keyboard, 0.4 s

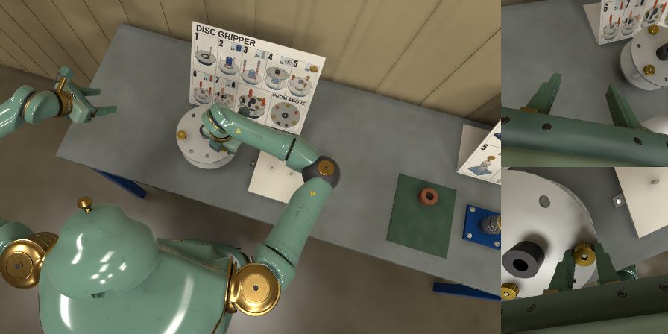R -70 1013 357, 0 100 -1, 83 -1 -56, 28. L -414 898 457, 47 76 45, 69 1 -73, 66. Base. Camera 2007, 1 96 28, 100 -1 0

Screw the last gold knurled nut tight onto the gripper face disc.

R> a1 r1 e47 l1 x9
